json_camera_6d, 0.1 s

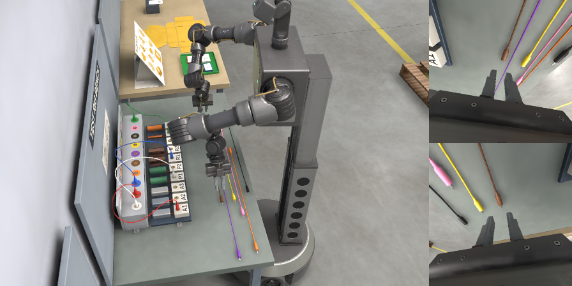R -66 -187 2270, -2 45 89, -99 8 -6, 26. L 25 202 1844, 9 92 37, 98 -16 15, 18. Base. Camera 1494, -2 -73 -68
{"right": {"position": [-0.066, -0.187, 2.270], "rotation": [0.102, 0.890, -0.444, -0.995, 0.084, -0.060], "gripper": 0.026}, "left": {"position": [0.025, 0.202, 1.844], "rotation": [-0.197, -0.347, 0.917, 0.976, -0.155, 0.151], "gripper": 0.018}, "base": [0.000, 0.000, 0.000]}

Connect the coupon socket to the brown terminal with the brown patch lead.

{"right": {"position": [-0.065, -0.172, 2.290], "rotation": [0.148, 0.918, -0.368, -0.988, 0.120, -0.097], "gripper": 0.026}, "left": {"position": [0.029, 0.221, 1.863], "rotation": [-0.142, -0.295, 0.945, 0.986, -0.124, 0.109], "gripper": 0.018}, "base": [0.000, 0.000, 0.000]}
